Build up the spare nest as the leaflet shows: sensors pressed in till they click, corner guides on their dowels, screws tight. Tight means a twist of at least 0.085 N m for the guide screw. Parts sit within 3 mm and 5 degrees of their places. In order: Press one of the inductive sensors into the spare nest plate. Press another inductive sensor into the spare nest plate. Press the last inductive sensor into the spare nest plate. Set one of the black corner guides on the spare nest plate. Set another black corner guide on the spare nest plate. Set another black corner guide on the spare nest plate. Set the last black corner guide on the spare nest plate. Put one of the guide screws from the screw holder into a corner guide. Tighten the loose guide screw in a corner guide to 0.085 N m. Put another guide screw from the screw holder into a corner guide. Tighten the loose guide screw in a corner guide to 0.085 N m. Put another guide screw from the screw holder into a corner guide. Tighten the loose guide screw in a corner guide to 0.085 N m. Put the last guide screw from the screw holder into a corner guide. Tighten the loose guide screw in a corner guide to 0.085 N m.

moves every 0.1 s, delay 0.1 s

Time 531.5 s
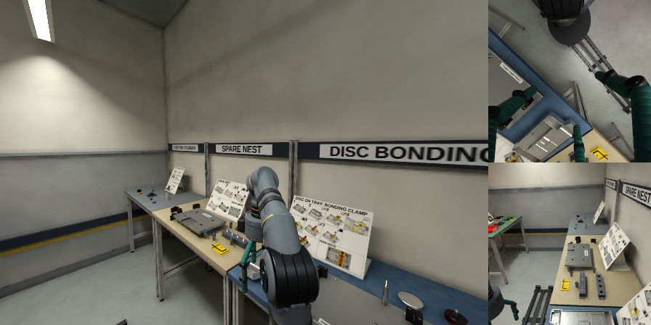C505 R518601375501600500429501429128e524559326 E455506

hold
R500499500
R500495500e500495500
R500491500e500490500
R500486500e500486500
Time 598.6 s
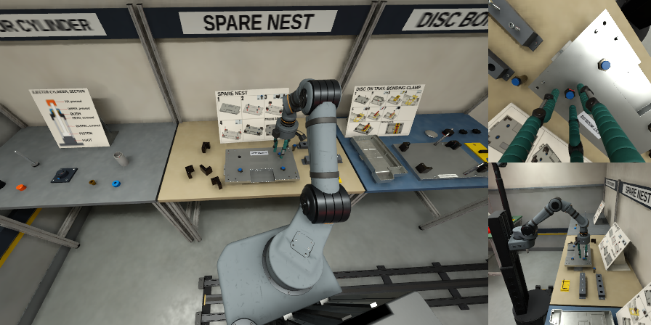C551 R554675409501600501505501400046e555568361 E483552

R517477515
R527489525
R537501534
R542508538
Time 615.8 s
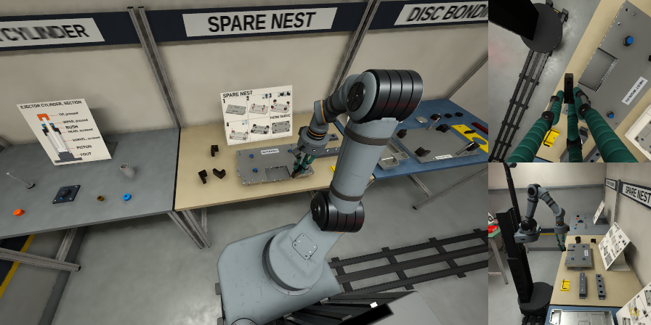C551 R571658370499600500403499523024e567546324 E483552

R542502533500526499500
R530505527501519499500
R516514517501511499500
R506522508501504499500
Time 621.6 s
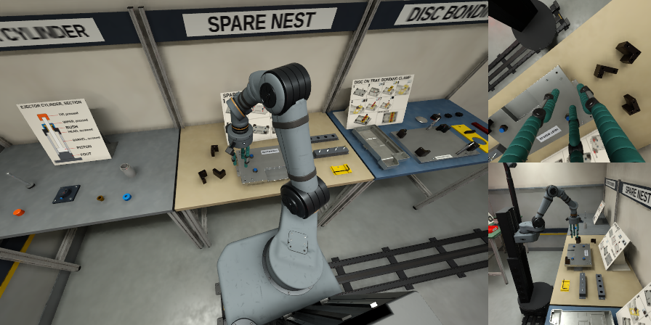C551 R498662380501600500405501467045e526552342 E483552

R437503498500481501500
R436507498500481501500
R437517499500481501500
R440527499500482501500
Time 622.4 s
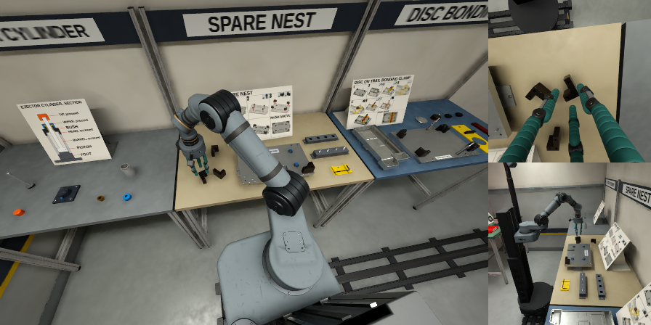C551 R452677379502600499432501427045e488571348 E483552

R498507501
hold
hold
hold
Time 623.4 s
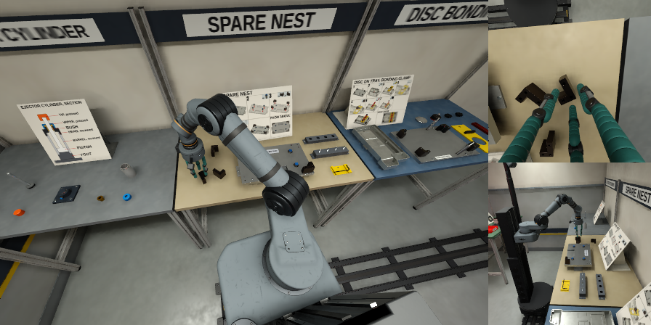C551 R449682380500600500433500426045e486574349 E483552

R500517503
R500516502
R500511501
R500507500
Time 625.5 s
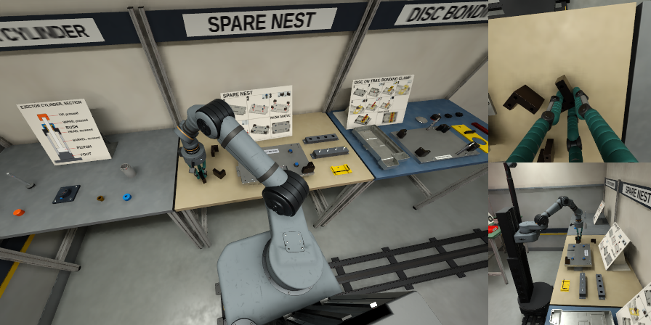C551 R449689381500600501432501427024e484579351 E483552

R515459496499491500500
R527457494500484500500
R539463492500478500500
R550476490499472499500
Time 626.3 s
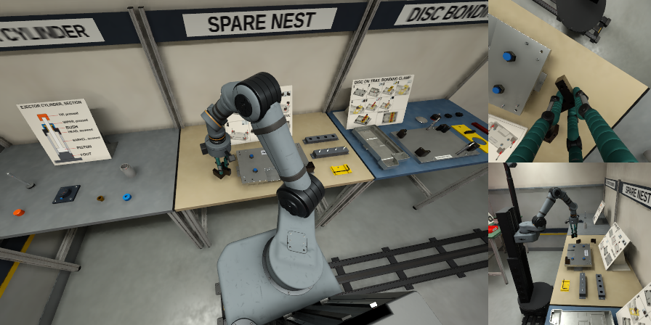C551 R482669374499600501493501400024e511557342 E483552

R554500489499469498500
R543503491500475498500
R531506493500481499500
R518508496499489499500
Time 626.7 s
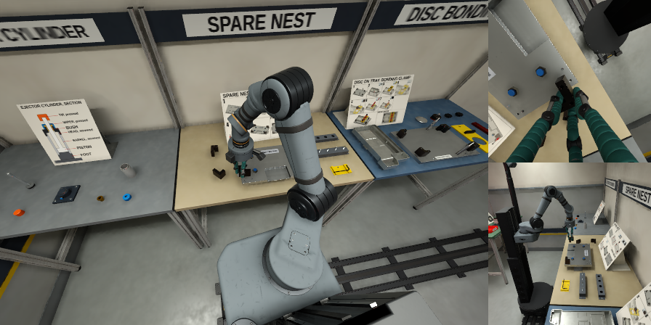C551 R503670370499600501535501407024e526552339 E483552

R508508498499495499500
R503505499
hold
hold
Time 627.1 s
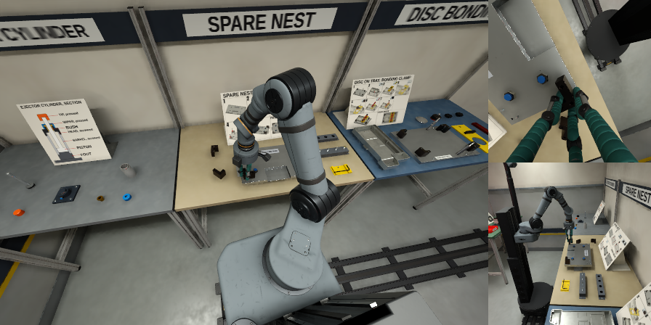C551 R507673369500600500543500410024e528553340 E483552

hold
hold
hold
R500501499
R501503498501501500500
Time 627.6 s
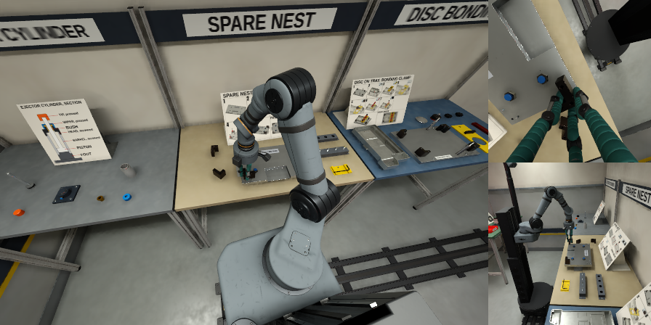C551 R507673369500600500542500409024e528553340 E483552

R501504498
R501504499e500505501
R501505500e500506502
R500504500
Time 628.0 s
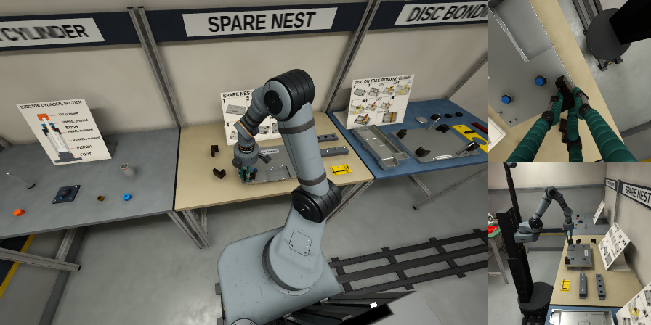C551 R507675369500600501542501409024e528554340 E483552

R500504500500500500500
R500507500
R500499501500500500500
R500499500499500500500
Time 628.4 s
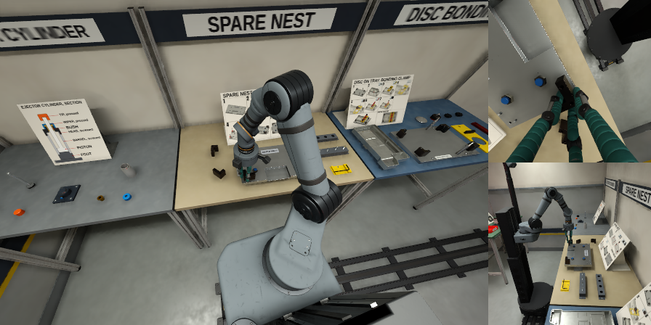C551 R507676369500600502542501409024e527555341 E483552

hold
hold
hold
hold
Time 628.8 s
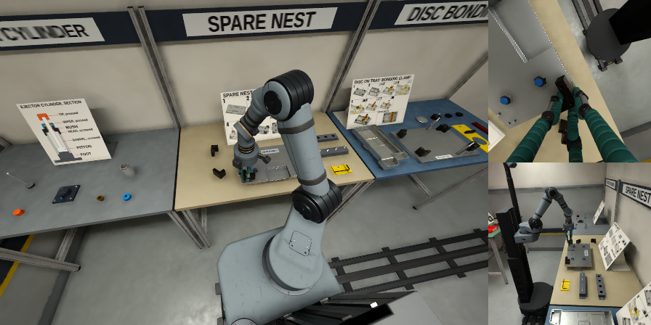C551 R507676369500600501542500409024e528555340 E483552

hold
R500500500
R500501500
R500501500
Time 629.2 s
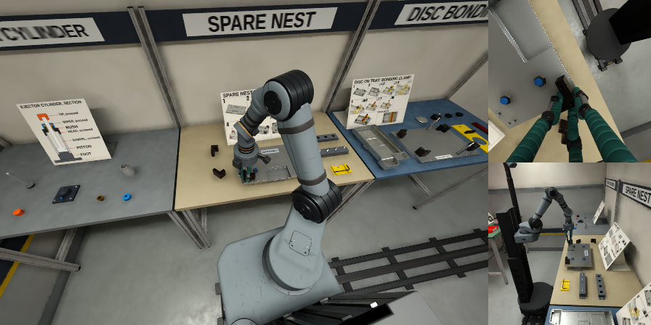C551 R507676369500600501542501409024e528555341 E483552

R501501500
R501501500
hold
R501501500
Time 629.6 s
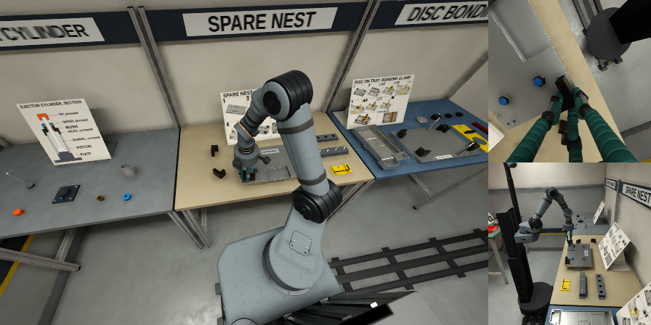C551 R507677369500600501541501409024e528555341 E483552

R501502500
R501502500
R501501500
R501501500
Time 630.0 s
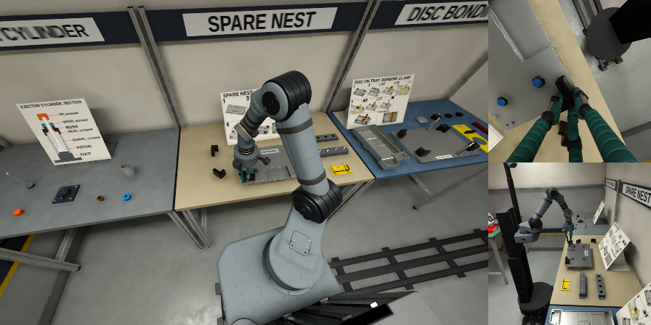C551 R507678369500600501542501409024e527556341 E483552

R501501500
hold
R501502500
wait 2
R502501500
R501501499
R500501499
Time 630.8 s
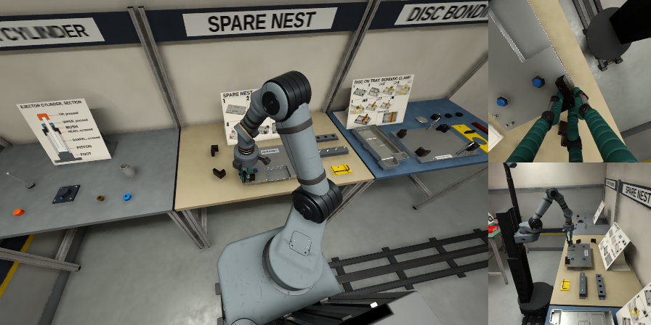C551 R507678369500600501542501409024e527556342 E483552

R500502500
hold
R500501501
hold
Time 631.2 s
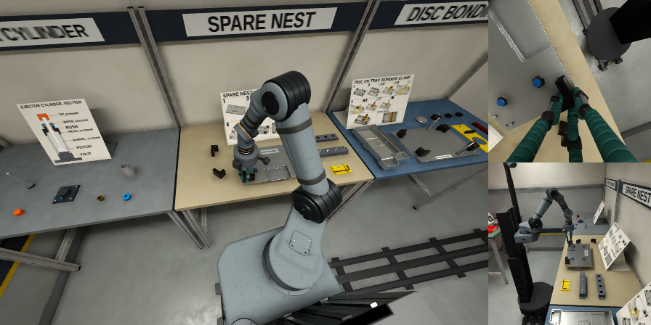C551 R507678369500600500542500409024e527556342 E483552

R501501501
R501502502
R502502501
R502501501
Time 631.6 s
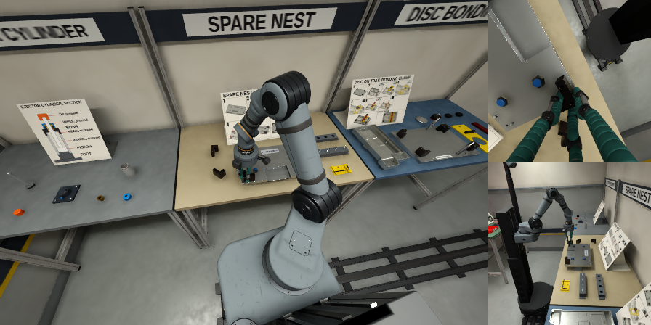C551 R507678369500600500542500409024e527556342 E483552

R503501500
hold
R503502499
hold
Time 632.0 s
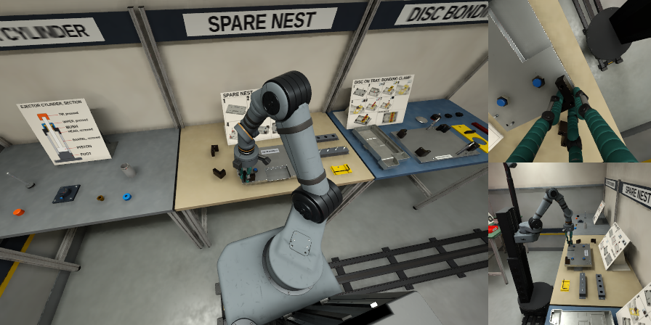C551 R507678369500600501542501409024e527556342 E483552

R503502498
R502501497
hold
R501502498
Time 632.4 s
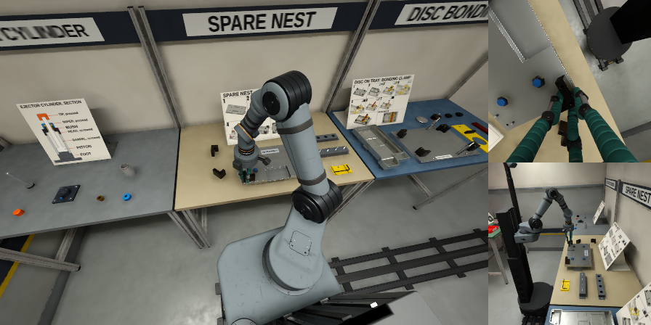C551 R507678368500600501542501409024e527555341 E483552

R500502498
hold
R499502498
R498501499
R498501500
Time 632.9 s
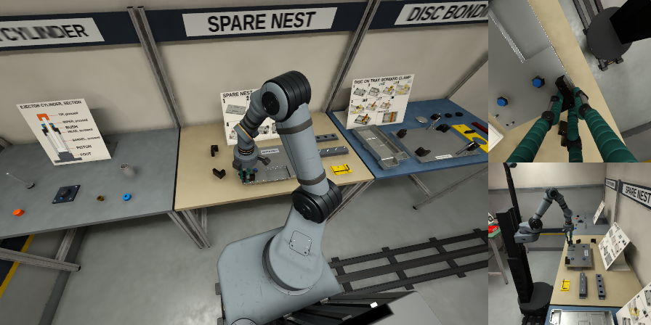C551 R506678369500600501542501409024e527556341 E483552

R498502501
hold
R499501502
R499501503
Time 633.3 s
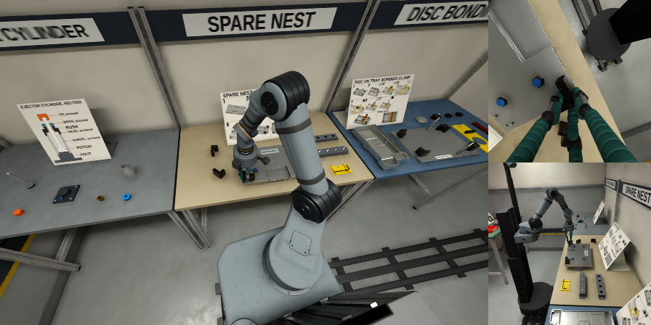C551 R506678369500600500541500409024e526556342 E483552

R499501504
R500501504
R501501504
R502501504
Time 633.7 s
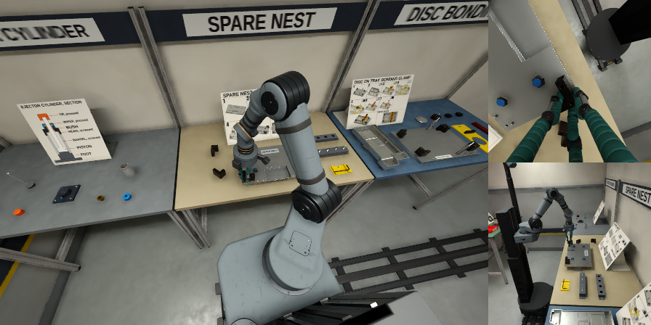C551 R506678369500600500541500409024e526556343 E483552

R503502505
R503502504
R504501504
R504501503
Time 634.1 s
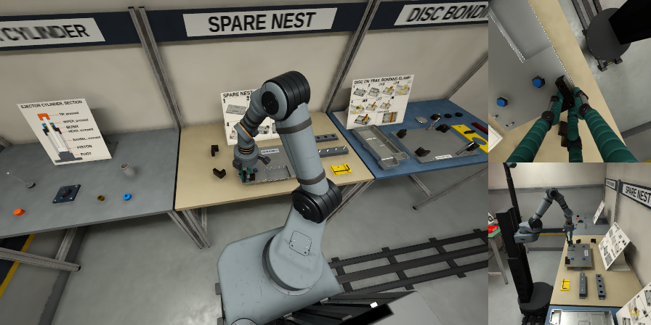C551 R507678369500600500541500409024e527556343 E483552

R503502502
R502502500
R501502499501501500500
R500502499
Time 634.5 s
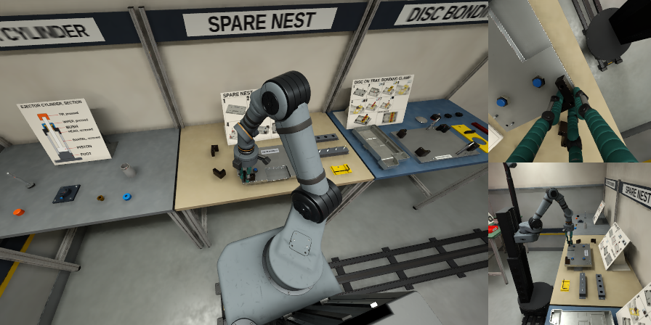C551 R507678369500600500541500409024e527556342 E483552

R499501498
R499502498499500500500
R498502499499499500500
R499501499500499500500
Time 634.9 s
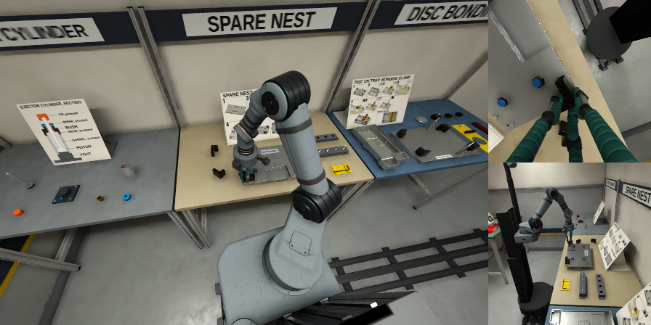C551 R506678369500600501541501409024e526556342 E483552

hold
R499501498500499500500
R499502497
hold
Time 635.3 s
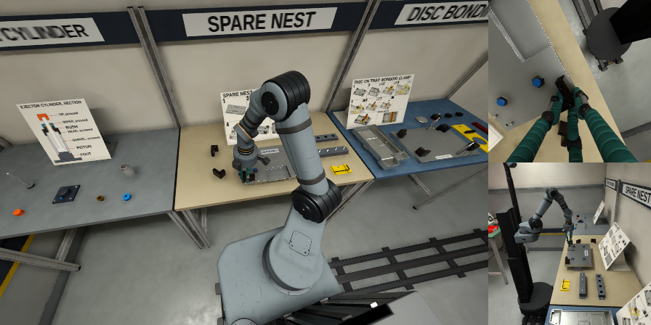C551 R506678368500600501542501409024e526556341 E483552

R499501496
R498501494
hold
R497502493
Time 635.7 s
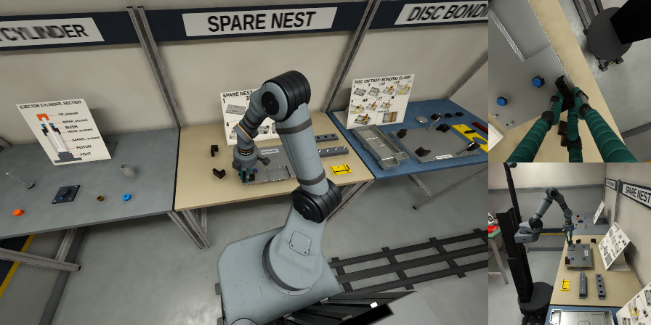C551 R506678368500600501542501409024e526555341 E483552

R498501495
R499502497499500499500
R499501498500500499500
R500501499500501499500
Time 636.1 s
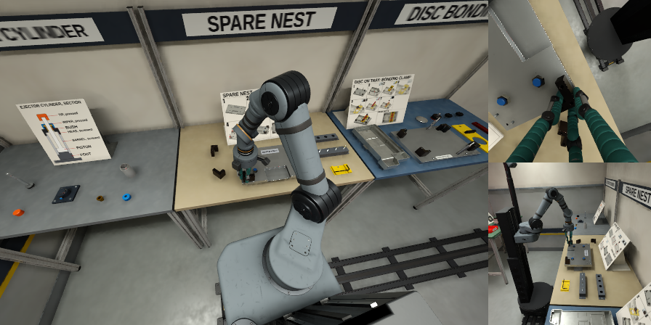C551 R506678368501600502542501409024e526556341 E483552

R500499500
R500498501
R501498501500499500500
R500500501
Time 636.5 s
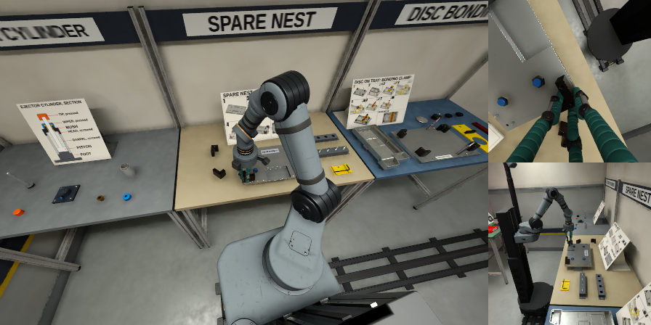C551 R507678368501600501541501409024e526556341 E483552

R500501501
R500502501501499499500
hold
R502502504
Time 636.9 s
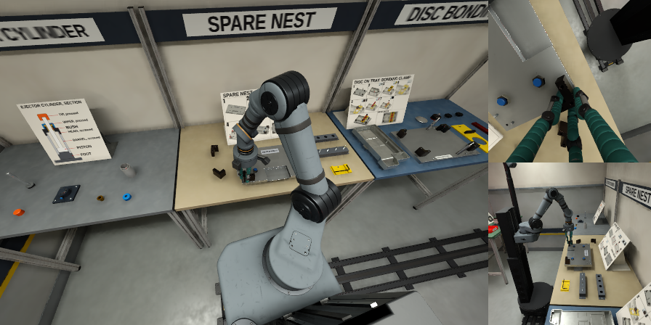C551 R506678369501600501542501409024e526556342 E483552

R503502505
R503501504
hold
R503502503500500500500
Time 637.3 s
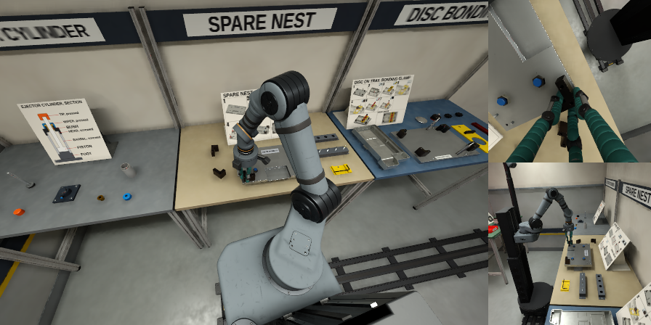C551 R507678369501600501542500409024e527556343 E483552

R502502502
R501502501499500500500
R501501500
R502500501
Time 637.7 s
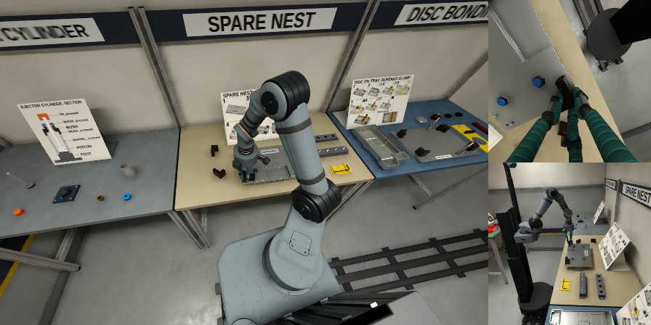C551 R507678369500600500542500409024e527556342 E483552

R502499501
R501498500
R501499500
R501501500
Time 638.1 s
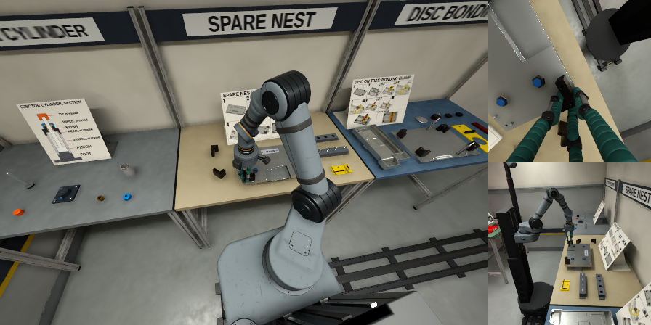C551 R507678369500600500542500409024e527556342 E483552

R501502500
R501503500
R500502499
hold
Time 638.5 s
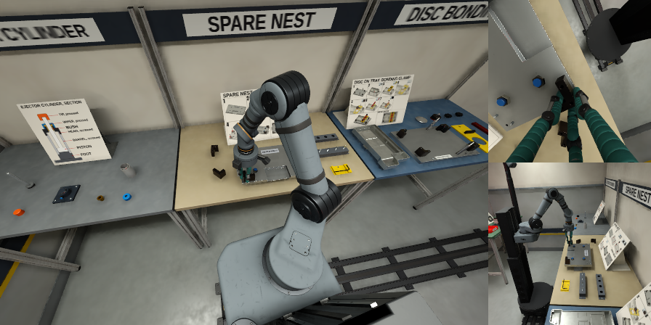C551 R507678369500600501542500409024e526556342 E483552

R499502500
R498502500
R497502500
R496502500
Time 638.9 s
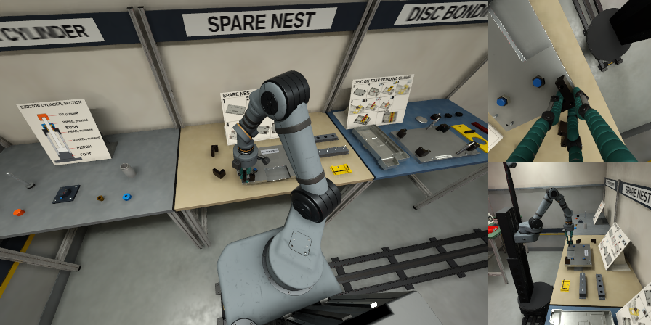C551 R506678369500600501542500409024e526556342 E483552

R495501501499500500500
R494502502
hold
R493501503
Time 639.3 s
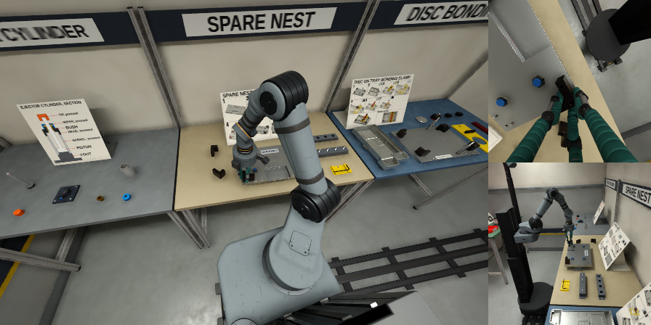C551 R506678369501600500541499409024e525556343 E483552

hold
R495501503
R496502503
R498501502
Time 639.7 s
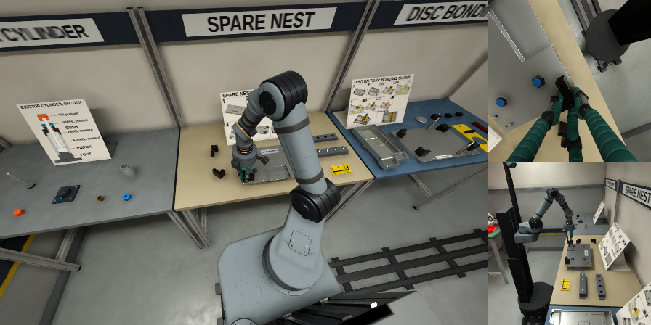C551 R506678369501600499541499409024e525556343 E483552

R499501501
R500501501
R501502500
hold
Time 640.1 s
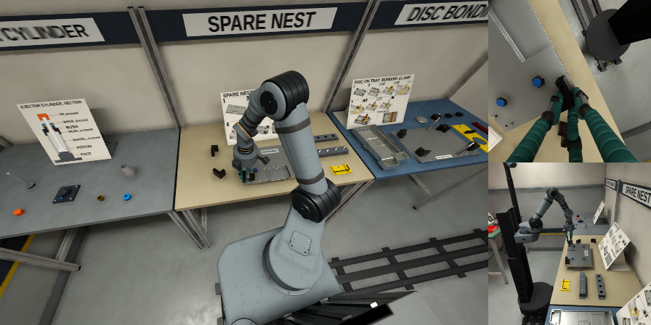C551 R506678369501600499542499409024e526556343 E483552

R502501499
hold
R501502500
R500502501
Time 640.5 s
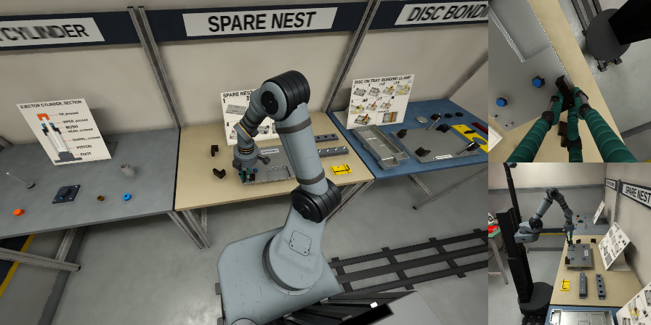C551 R507678369501600500542500409024e527556342 E483552

R501502502
hold
R501501503
R502501504
R503502505
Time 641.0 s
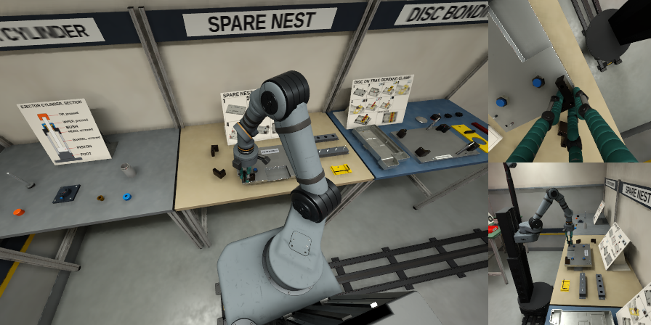C551 R507678369501600500542499409024e527556343 E483552

R503502506
hold
R503500505501501500500
R502499503
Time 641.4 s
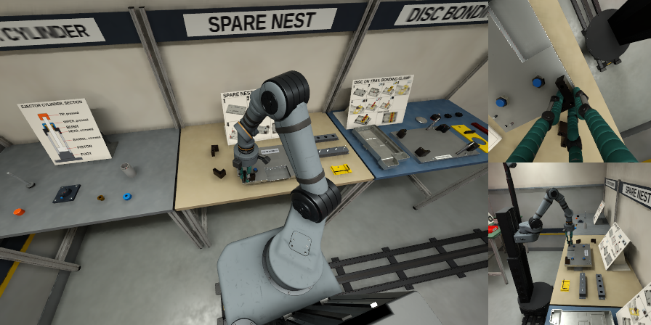C551 R507678370500600499542499409024e527556344 E483552

R501498501
R500499500501500500500
R500500499501499500500
R500501499500498500500
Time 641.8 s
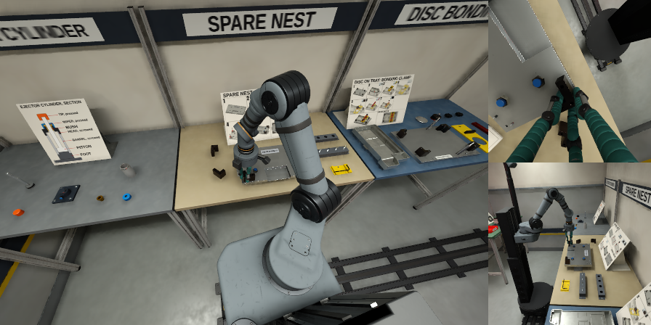C551 R507678369500600500542499409024e527556342 E483552

R500502500500498500500
hold
hold
R499502500
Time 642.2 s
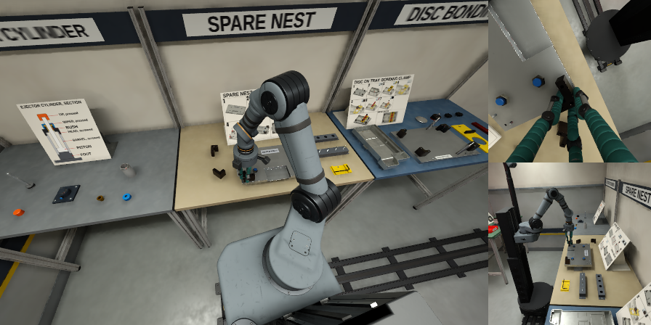C551 R506678369500600500543500410024e526556342 E483552

hold
R499502500500501500500
R500501500
R501501500
hold
R502502499
R503502498
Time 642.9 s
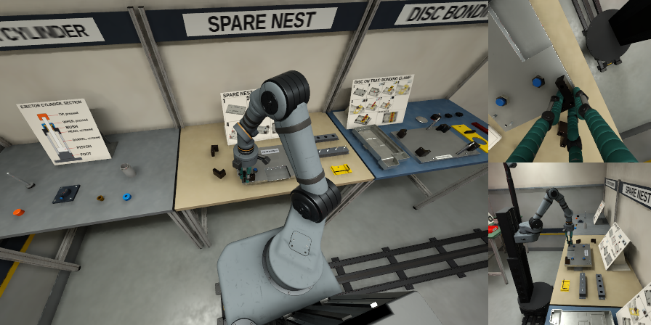C551 R507678369500600500543499410024e527556342 E483552

R504501498
R505501497
R505502496
R506502495
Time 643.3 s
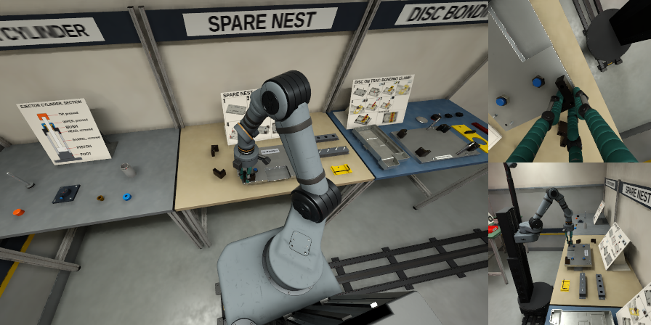C551 R507678368500600500543500410024e527555342 E483552

R507502494
R507502493
R505502494
R504502495
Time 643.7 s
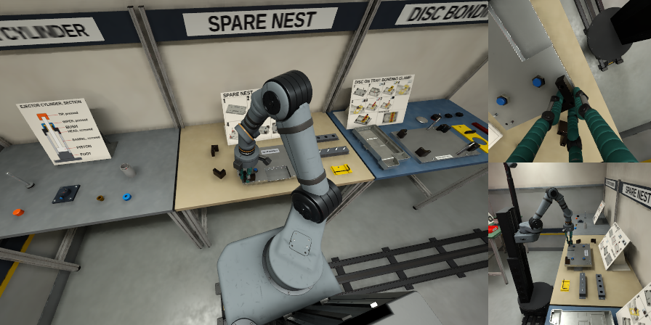C551 R507678368499600501543502410024e528555341 E483552

R502502496
R501502497
R500502498
R500502499
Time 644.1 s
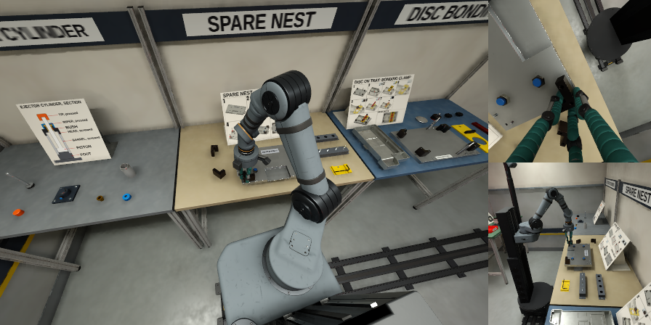C551 R507678368500600501543501410024e527556341 E483552

R500502500
R500502501
hold
hold
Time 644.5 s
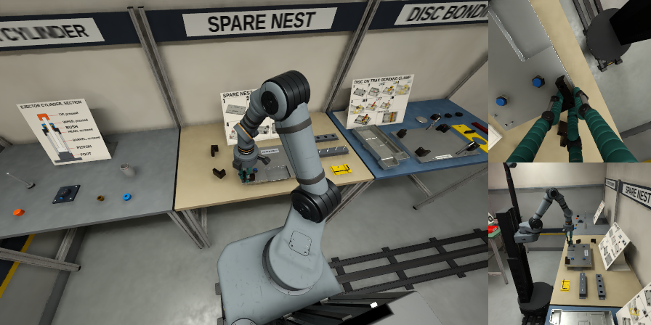C551 R507678369500600500543500410024e526556342 E483552

R498501500
hold
R498502500
R497502500
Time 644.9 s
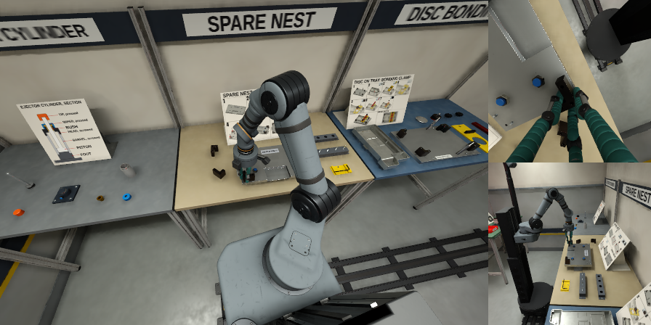C551 R506678369500600500542500409024e526556342 E483552

R496501500
R496501501
hold
R495502501500501500500
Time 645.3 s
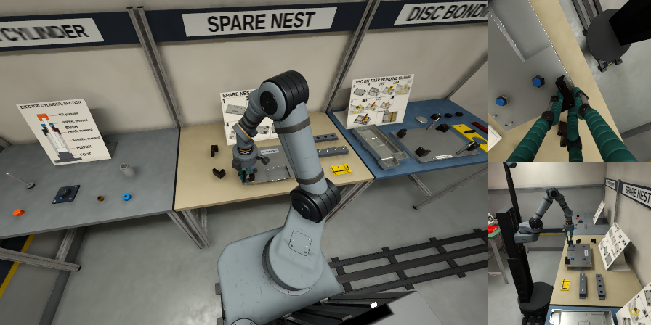C551 R506678369501600500542500409024e525556342 E483552

hold
R495501502500499501500
R494501502500497501500
hold
